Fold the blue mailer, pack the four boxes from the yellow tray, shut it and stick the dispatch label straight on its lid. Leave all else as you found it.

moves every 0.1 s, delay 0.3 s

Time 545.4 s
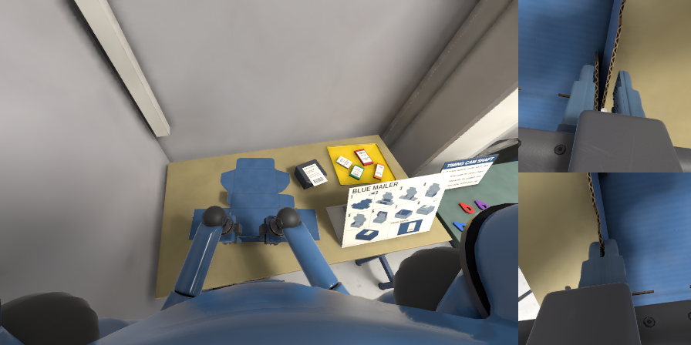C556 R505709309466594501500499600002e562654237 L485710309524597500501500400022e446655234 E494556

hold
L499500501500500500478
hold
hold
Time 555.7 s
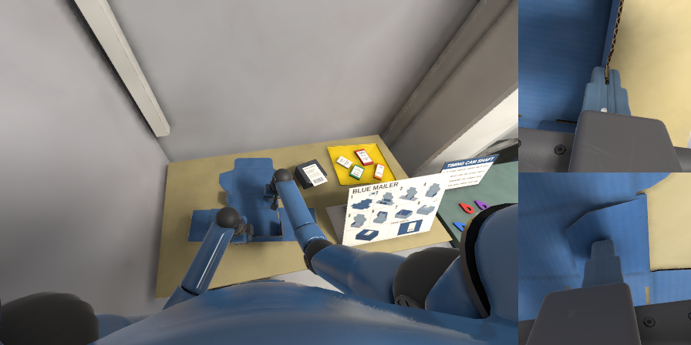C556 R515719358484599501599516502000e546649282 L492710309524597501502500400002e446655235 E494556

R520476520483498496500 L500500498
R521482522485499496500
R519486520487499497500 L501501498
R515489515490499497500 L500500497
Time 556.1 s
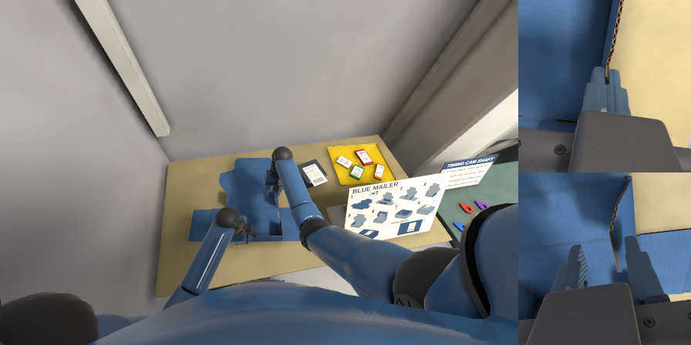C556 R520705362491597477600510501040e544639301 L492710309524597501502501400002e446655235 E494556

R508493508494500498500 L500500497
R503498501
hold
hold
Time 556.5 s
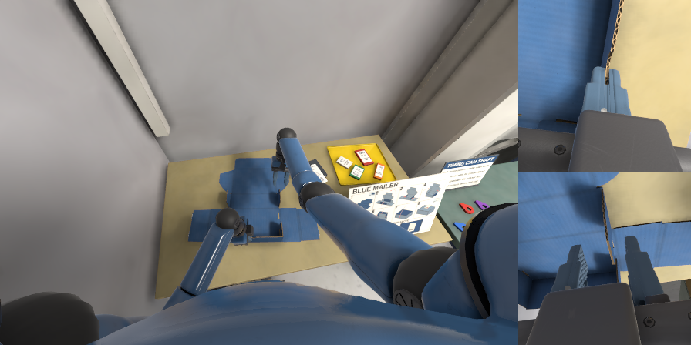C556 R527699369496591460600505501040e543624317 L491710307524597501501501400002e445655233 E494556

hold
R499509497
R498518493
R498522491500499500500
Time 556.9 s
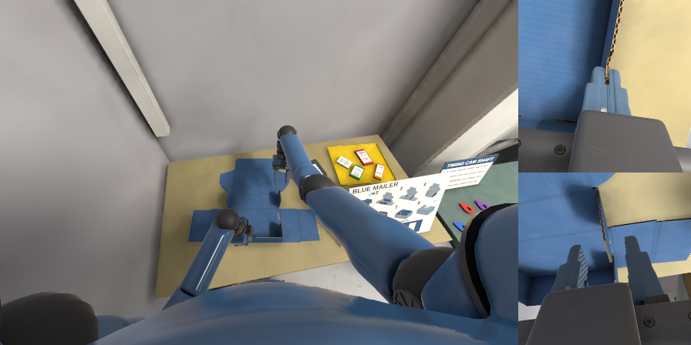C556 R528699369496591459600505500040e543624318 L492710308524597501501501400002e446655234 E494556

R498521491
R498521491
R498520491
R499512495
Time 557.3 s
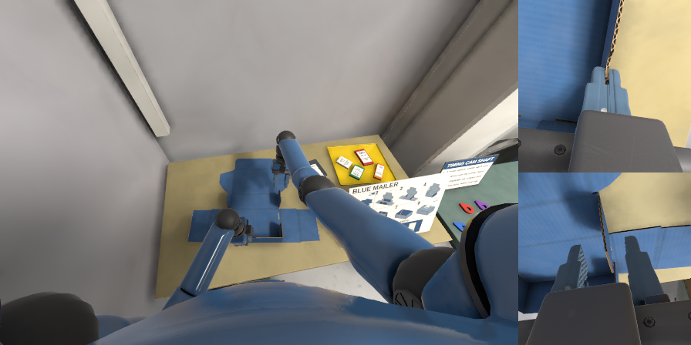C556 R527707366496591459600505501040e543625317 L492710308524597501501501400002e446655234 E494556

hold
hold
R500499500500500500460
hold
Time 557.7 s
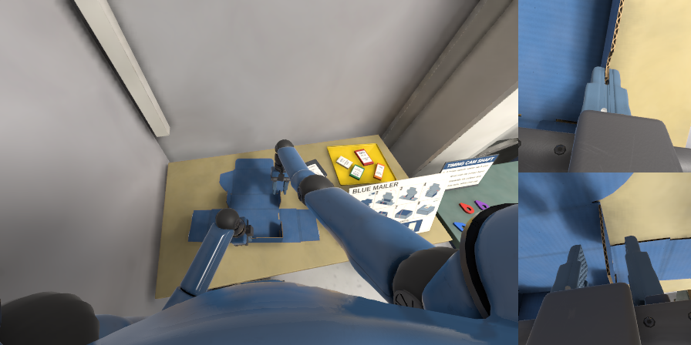C556 R526713364496591459600505501040e542624317 L492710308524597501501501400002e446655234 E494556

R500500500
hold
hold
hold
hold
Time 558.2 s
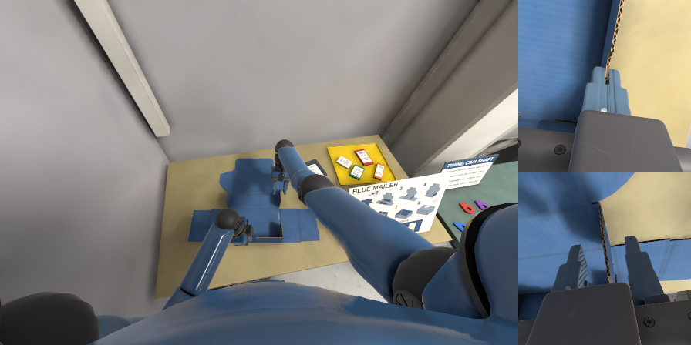C556 R526713364496591459600505501029e542624317 L492710308524597501501501400002e446655234 E494556

hold
hold
hold
R499498499504500501500
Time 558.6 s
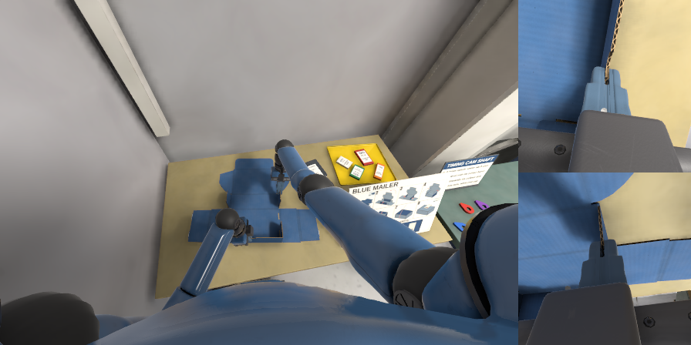C556 R527713364496591459600505501002e542624317 L491710308524597501501501400002e446655234 E494556

R499496497508500501500
R500495494511501500500
R500494492514500500500
R500493491516500501500
R500493489518500501500
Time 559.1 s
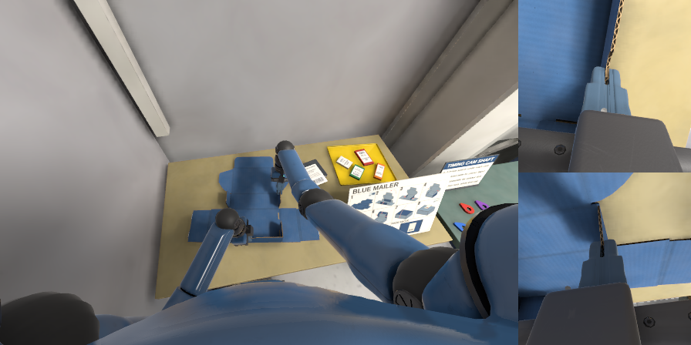C556 R527712362496595468600505502002e544635305 L492710308524597501502501400002e446655234 E494556

R500492487522500500500
R500492484525500500500
R499493483526500501500
R499495482527500501500
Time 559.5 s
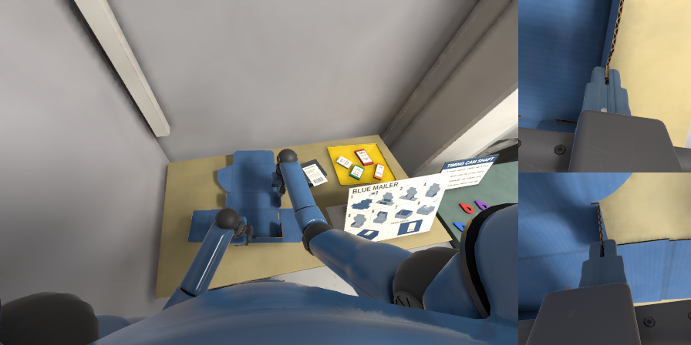C556 R527708358496600495600504503002e547648283 L491710307524597500501500400002e446655234 E494556

R500496482526500501500
R500498482526499501500
R500500483526499501500
R500502482526500500500
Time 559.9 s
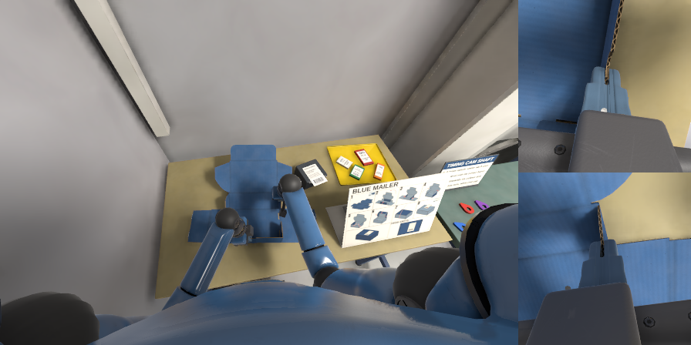C556 R527706350496594534600503504002e554655254 L491710308524597500501500400002e446655234 E494556

R500503482526500500500
R500504483524499500500 L500500500500500500500
R500505486521499500500
R500506488518499500500
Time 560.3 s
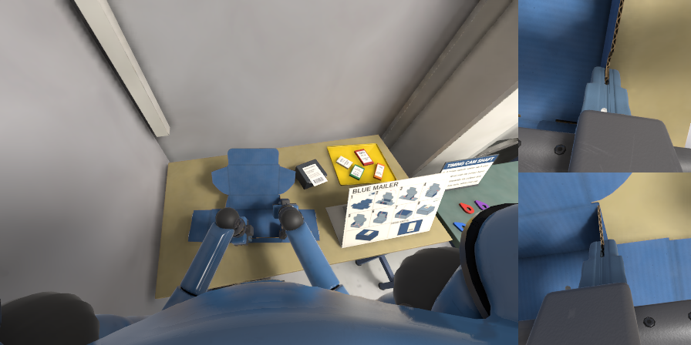C556 R527706343496573568600501504002e564652232 L492710308524597500501500400002e446655234 E494556

R499506490516499500500
R499505492513499500500
R499503494509499500500
hold
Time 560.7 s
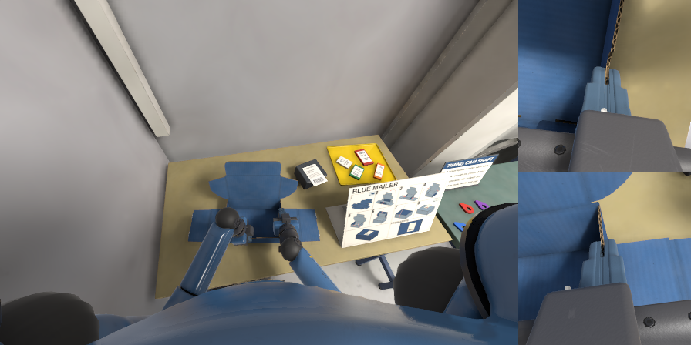C556 R527708337495551586600500505002e572650225 L491710308524597500501500400002e446655234 E494556

R499500499
hold
hold
L501500501500500500522
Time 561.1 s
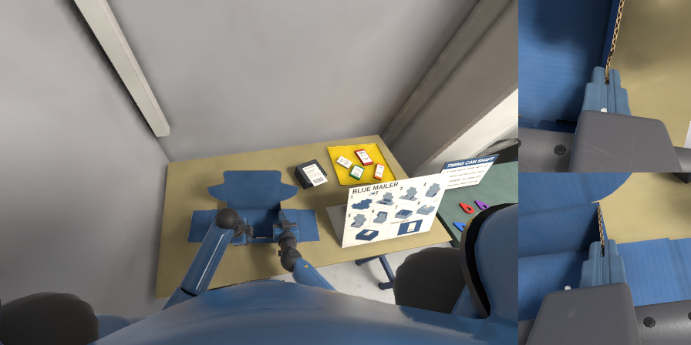C556 R527709336495544590600500506002e574649226 L491710307524597500501500400002e446655234 E494556

hold
hold
hold
hold
R501500500
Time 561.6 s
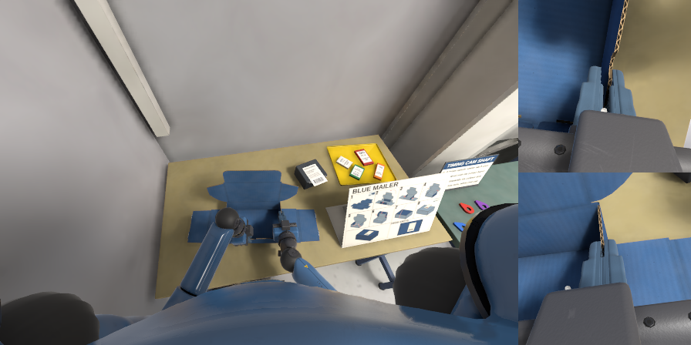C556 R526709336494544590600500506002e574649226 L492710307524597500501500400023e446655234 E494556

L500493500
L500478500
L496470502501495499526
L486476507502480498500
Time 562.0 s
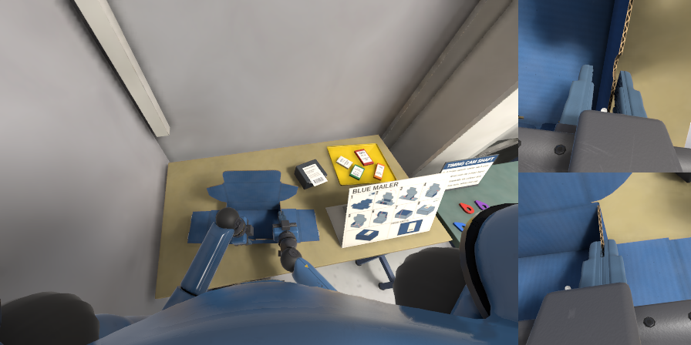C556 R527709336494544589600500506002e574649226 L492709308524597500501500400024e446655234 E494556

L478486510503468497500
L475491513504464496500
L474493514504463496500
L474495515504463497500
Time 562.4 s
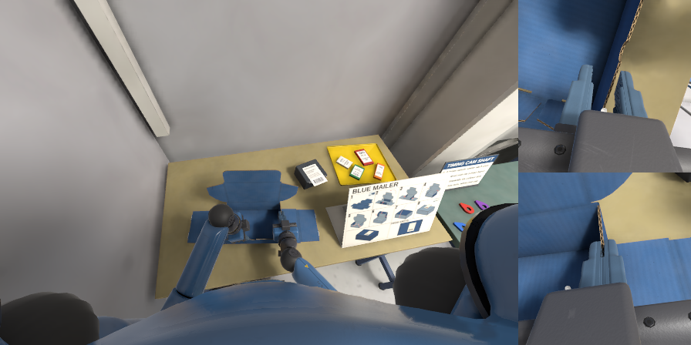C556 R527709336494545589600500506002e574649226 L486699310526596510528502404040e445654230 E494556

L475498516504464497500
L475501516504464496500
L477506515504463496500
L482515512504463497500
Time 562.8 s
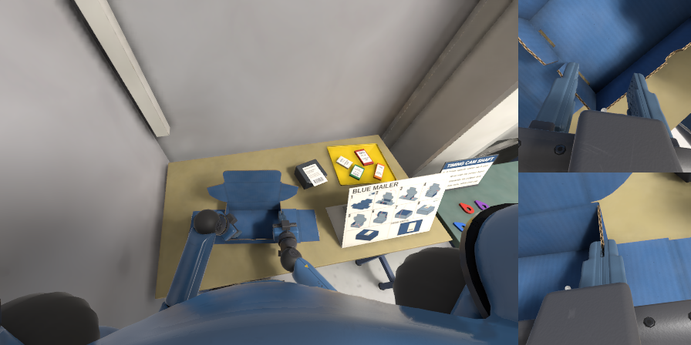C556 R527709336495545589600500506002e574649226 L475697317520594528575504434050e444653224 E494556

L488522509504466497500
L494527506504472497500
L498528506503480498500
L499527510501490499500
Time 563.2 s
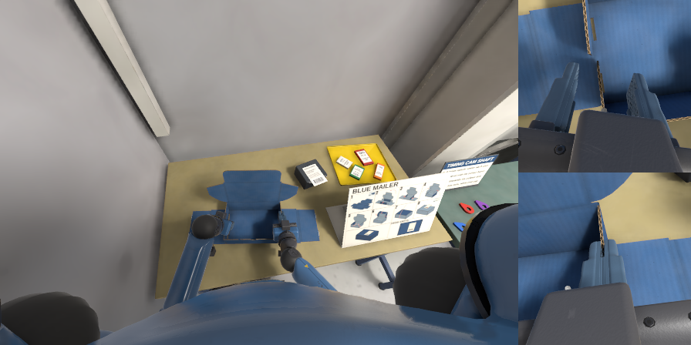C556 R527709336494545589600500506002e574649226 L467703322506591541598502482050e443653221 E494556

L499525514
L500524517
L500521518500500500460
L500514517500500500460
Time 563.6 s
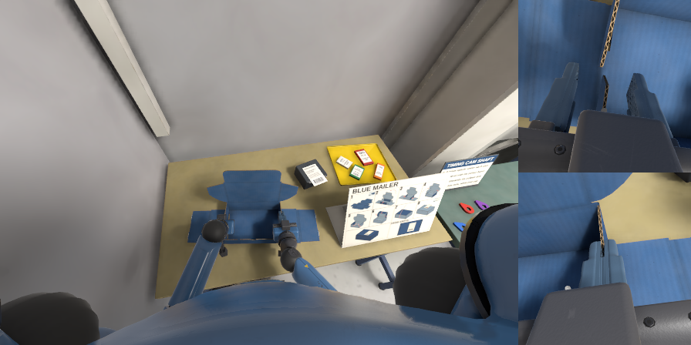C556 R527709336495545589600500506002e574649226 L466715327499590544600500501050e444654225 E494556

L500508513500500500460
L500503507
hold
hold
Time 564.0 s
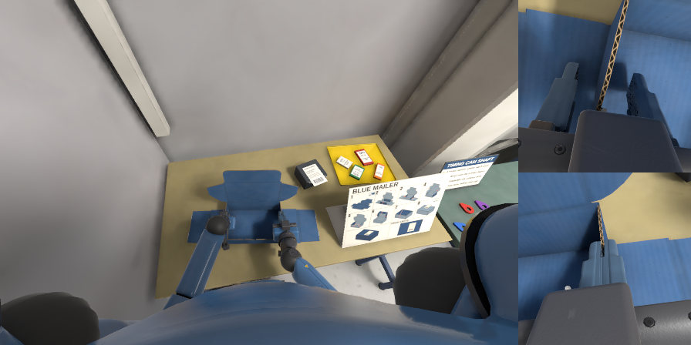C556 R527709336495545589600500506002e574649225 L466722334499590544600500501050e446655232 E494556

hold
L500500500500500500460
L500500500
hold
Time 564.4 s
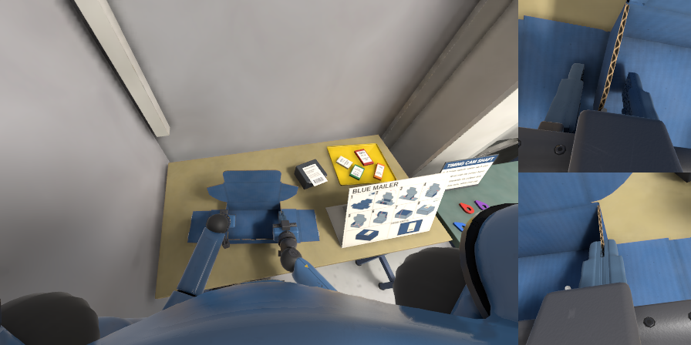C556 R527709336494545589600500506002e574649226 L466723334499590544600500501026e446655233 E494556

hold
R500500500501500500522
hold
hold
hold
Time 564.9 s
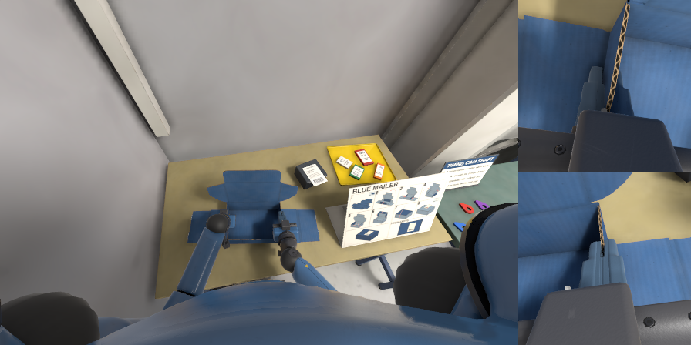C556 R527709336495545589600500506002e574649226 L466723334499590544600500501007e446655233 E494556

hold
hold
R499498500
R494487495 L494500499
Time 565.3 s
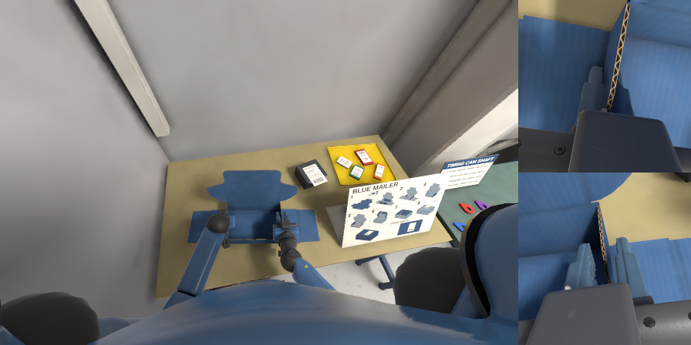C556 R527709336495544590600500506024e574649226 L466723334500590544600500501007e446655233 E494556

R489473489 L487500498
R487469490495498504500 L482499497
R488473494488496509500 L481499497
R491479496485495510500 L480500497
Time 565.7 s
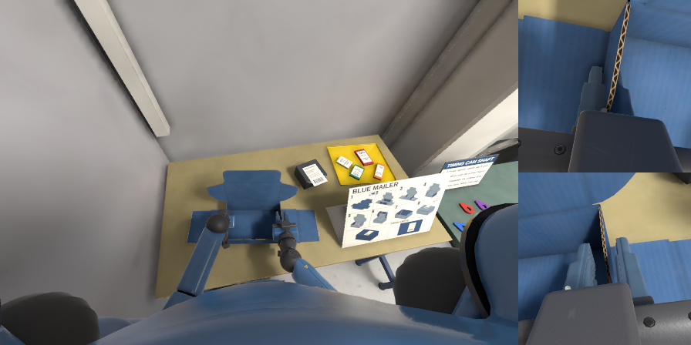C556 R525706334495544590600500506024e577648226 L464723334500590544600500501007e446655232 E494556

R500492495485494508500 L480500497
R509504495484494507500 L479500498
R515511496483495506500 L479499498500500499500
R518515495481494506500 L477499497500500497500
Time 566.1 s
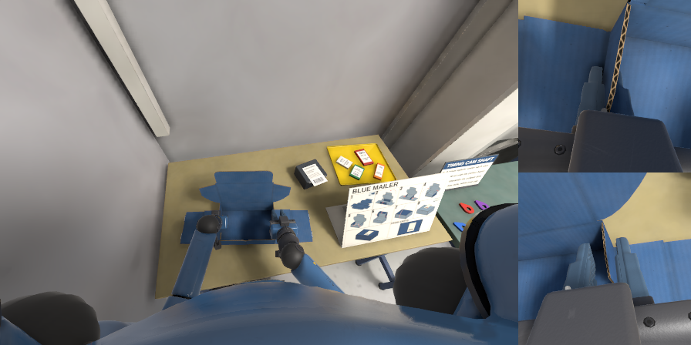C556 R521695331484558580599513511024e576647220 L456723333500590544600500501007e447654229 E494556

R522518494479493506476 L476499497500499495500
R527518494479494506500 L478500497500499494500
R533519494479494506500 L484500498500500494500
R539522495477494506500 L492500499500500494500
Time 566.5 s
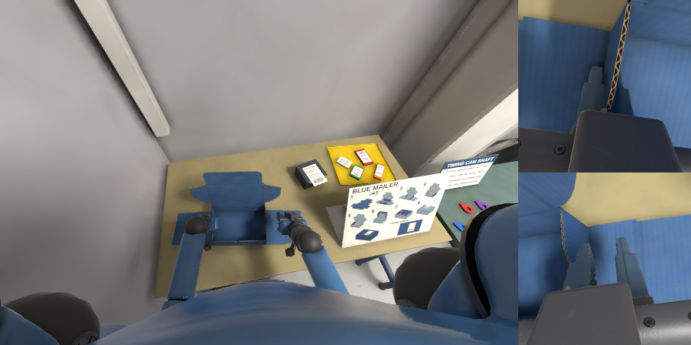C556 R528701329472575560596525513024e560648217 L446722332503590544600497500007e448654228 E494556

R538526496478494506500 L498500500500500494500
R524529497482495504500
R510526498487497502500
R503514499493499500500
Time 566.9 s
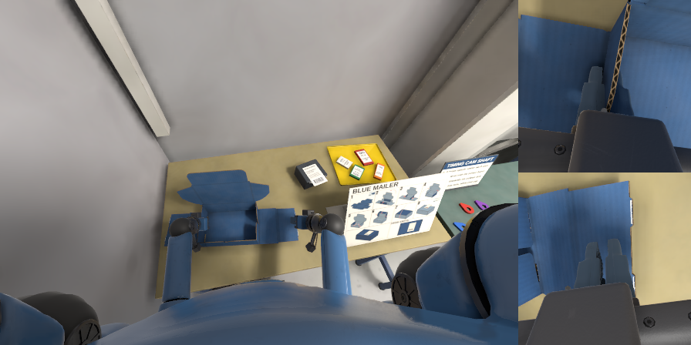C556 R544709327460586531591539512000e551653234 L441722331511589544599488501007e450654229 E494556

hold
hold
hold
R489502500500500502500
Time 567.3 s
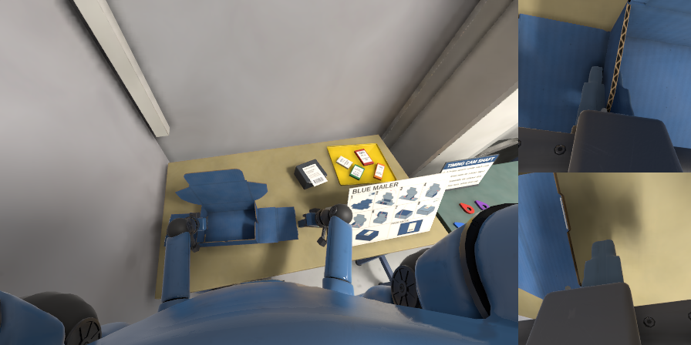C556 R548718326455588515590544509000e552654241 L440722331512589544599487501007e450654228 E494556

R479501500500499504500
R481487500500499504500
R487472500500499504500 L500499500500500500500
R486467499500499506500 L501500500500500502500
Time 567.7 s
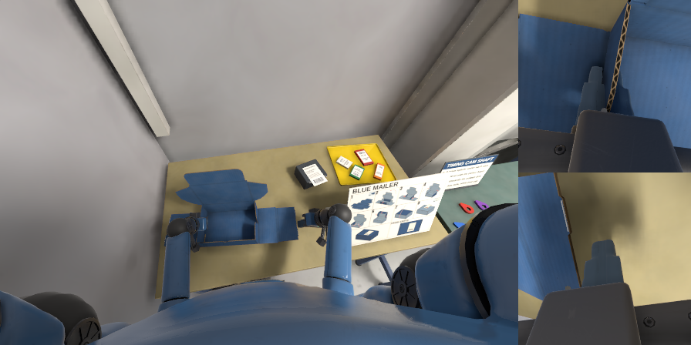C556 R545718326454588515589545509000e553654241 L440722331512589544599487501007e450654229 E494556

R481467499500499507500 L502500500500500504500
R475469499500498509500 L502500500500500505500
R469472500500498511500 L502500500500501506500
R464477500500498513500 L501500500500501506500
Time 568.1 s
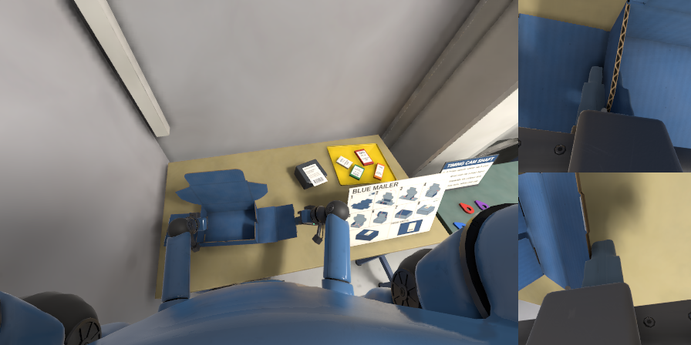C556 R539709326449585514586550510000e553654239 L440722331510589544599489501007e450654228 E494556

R461482500500498513540 L501500500500501506500
R464491499500498510540
R469500498500499507540
R472512498500499503540 L500500499500500500500
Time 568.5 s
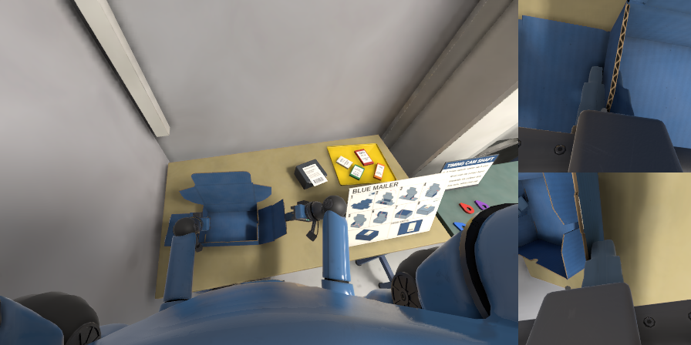C556 R526697326436576513577563512000e553654239 L441723331502590544600497501007e449654228 E494556

R473522499500500501540
R476522500500500500540 L500500500
R480516499500500498528
R482508500
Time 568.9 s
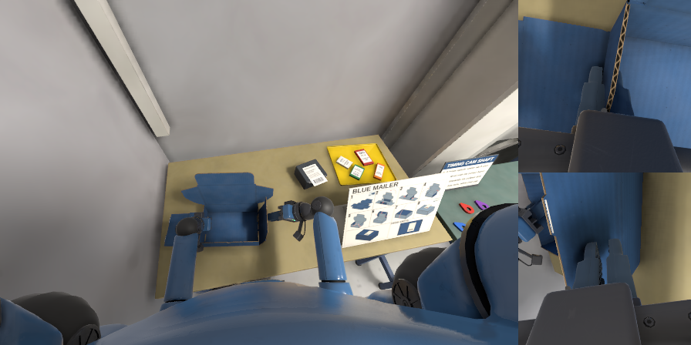C556 R510698325428569511570570514024e556654239 L441723331500590544600500501007e449654227 E494556

R484501501
R486499501500501498500
R487500501501502495500
R490502501501503487500
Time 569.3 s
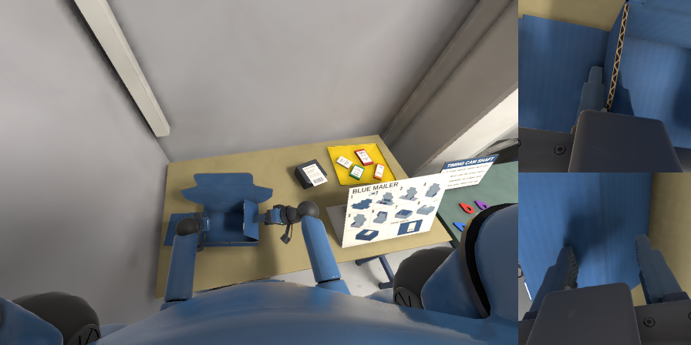C556 R501704325429570511571569513059e557654240 L441723331500590544600499502007e449654228 E494556

R494505500500504480500
R496506501500504477500
R497507501500504477500
R498509501501504479500
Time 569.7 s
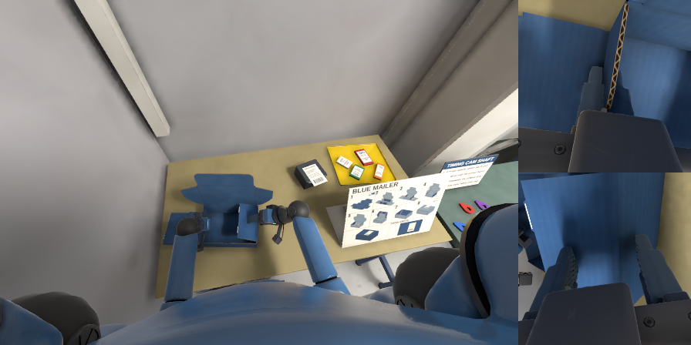C556 R497704325437577512578562512059e558654241 L441723331499590544600500502007e449654228 E494556

R498511501501504481500
R499512501501503486500
R500511501500502491500
R501507501500501495500
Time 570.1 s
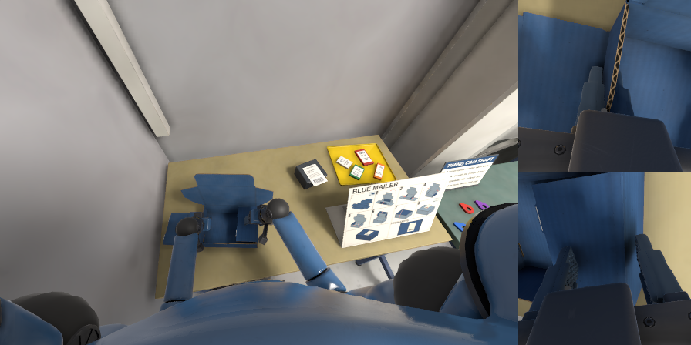C556 R495708325469594516595530507060e556655249 L441723331499590544600500501007e449654227 E494556

hold
hold
hold
R504506500500502492494
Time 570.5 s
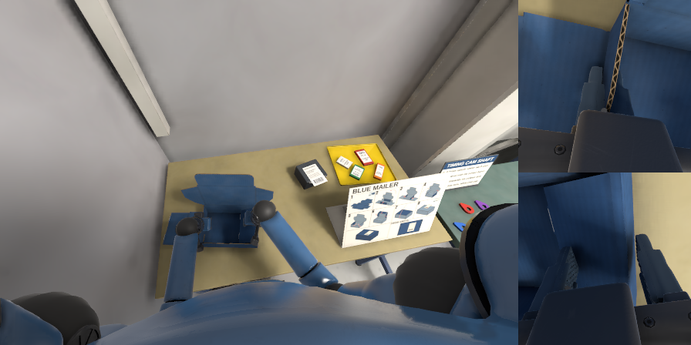C556 R495712325481597517598519505060e555655251 L441723331499590544600500501007e449654227 E494556

R507510501500503484500
R507511501500503481500
R507512501500503481500
R508512501500504481500
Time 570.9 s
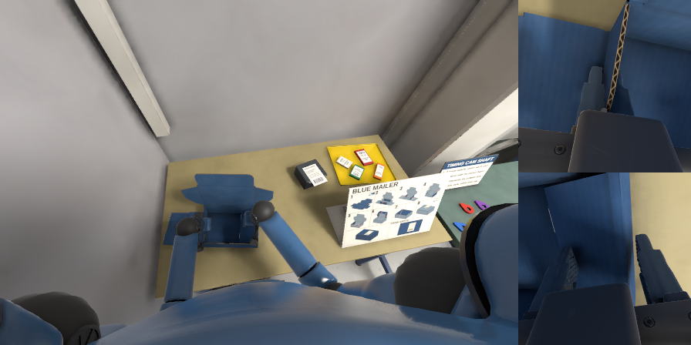C556 R496713325485597517599514504060e554655252 L441723331499590544600500501007e449654228 E494556

R508510501500503482460
R511506501500502489460
R512503501500501496490
R513503500500501496490
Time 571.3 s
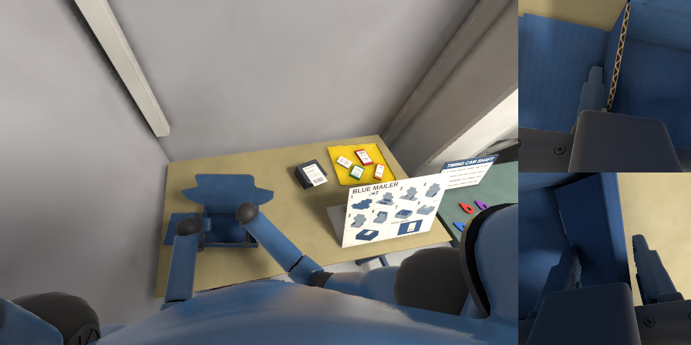C556 R499718325517597517598483498047e545654260 L441723331500590544600500501007e449654227 E494556

R509504500500500495490
R504505500500500495490
R503505500500501495490
R503505500500501495490
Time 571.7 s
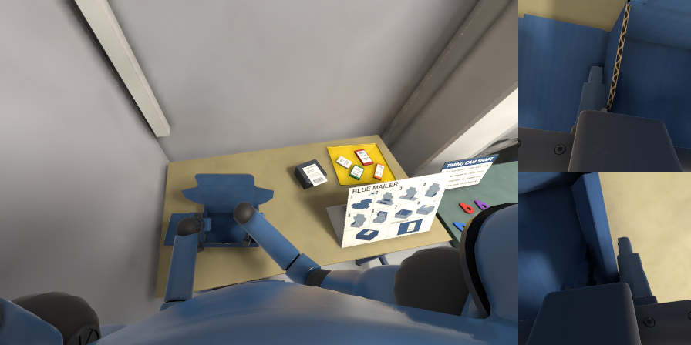C556 R502718326520597517598480498021e546654260 L441723331500590544600500501007e449654228 E494556

hold
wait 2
R502508504510499503507
R500511507518497509500
R501516507517499506507
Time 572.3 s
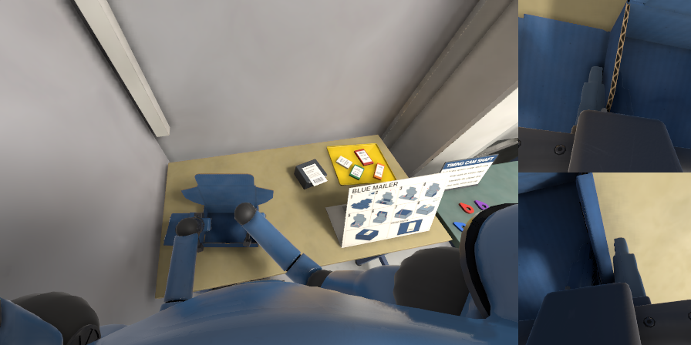C556 R502718326520597517598480498020e546654259 L441723331500590544600500501007e449654228 E494556

R503521504510501499507
R501517502503500499507
R501514500500500500507
R502517500
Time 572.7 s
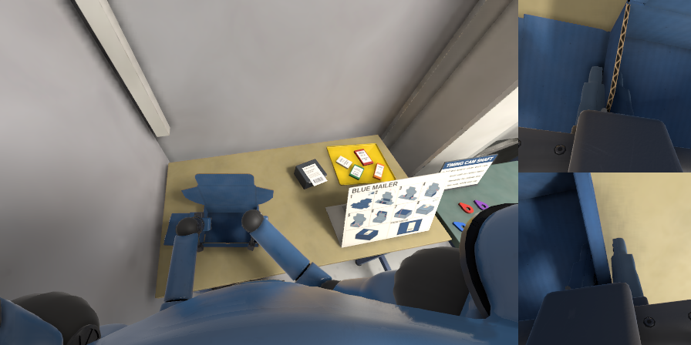C556 R502721328509594533600491498018e552655254 L441723332500590544600500501007e448654228 E494556

R503521499500500498507
R503520500501500498507
hold
R503519501
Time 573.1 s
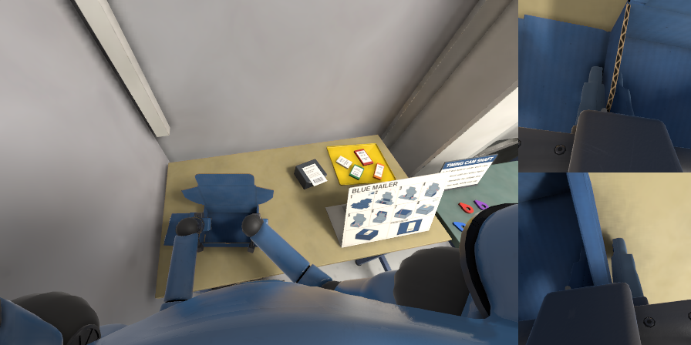C556 R502724328509594533600492498018e552655254 L441723332500590544600500501006e448654229 E494556

hold
R503519501503500498500
hold
hold
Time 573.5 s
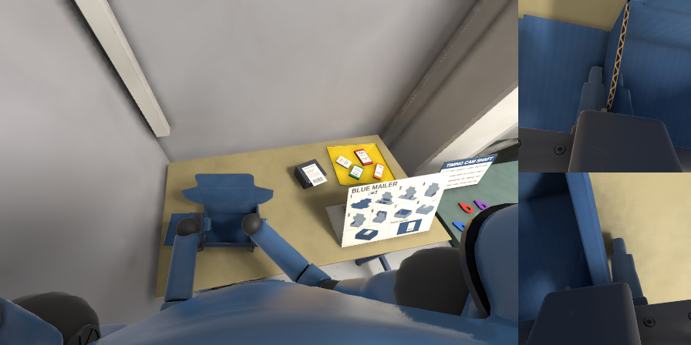C556 R502724328508594532600492498017e552655254 L441723332500590544600500501006e448654229 E494556

R503519501503500498490 L499500502500500500523
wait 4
L499501502
R503516500503499498500 L499498502
R501512500503499501500 L499493502
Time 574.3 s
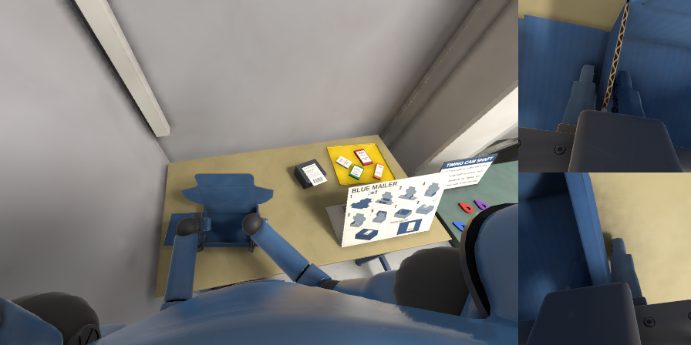C556 R501724328507595532600493498016e552655254 L441722332499590544600500501029e448654229 E494556

R499507499503498503500 L499480503
R498502498503498503500 L500463502
R505500503503498502500 L507450505498502498500
R518500513 L520445512496505495500
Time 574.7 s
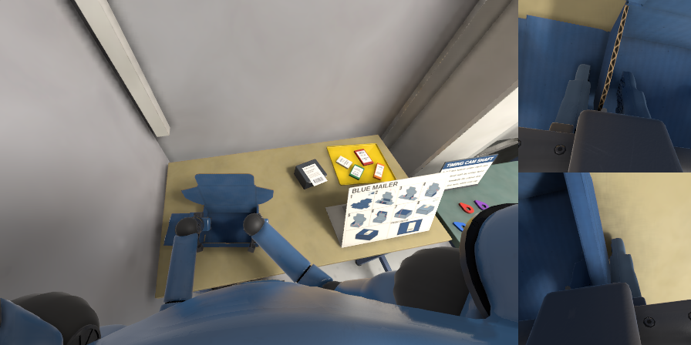C556 R501724327504595531600497498014e554655252 L441720331500590544600500501029e449654227 E494556

R531500524503499501500 L522454520494506491500
R541500533502499501500 L511474525492505487500
R546501538502499501500 L500495528492503486470
R547501538501499503500 L495514528493501488500
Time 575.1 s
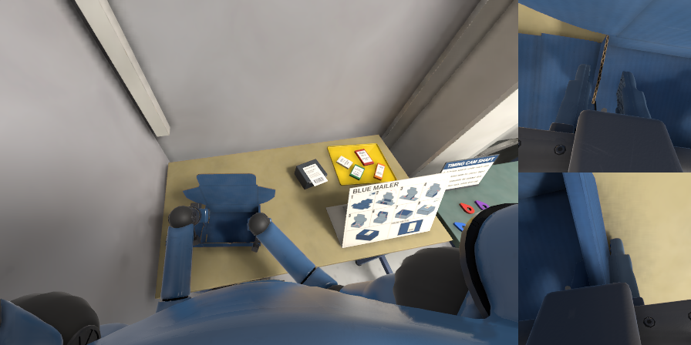C556 R506723331500595533600500500013e556655250 L446698335506591541600495497029e448655235 E494556

R543500534502499506500 L490524524494501490500
R537500528502499506500 L484527518495502492500
R526500520503499506500 L474527509495502492500
R512500509502500506500 L461528500494502492500
